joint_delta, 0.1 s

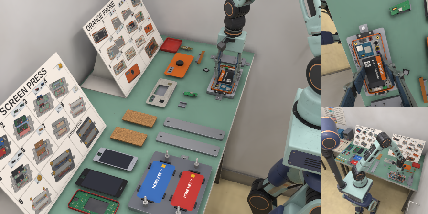R joints 43 34 1 116 -1 29 49, 354 -296 38, 0 -1 -100, 100 1 0, 55. Torso joints 400. Base. Camera 177 984 933, 25 -72 -64, -94 -34 2

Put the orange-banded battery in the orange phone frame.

R500500500500500500500515
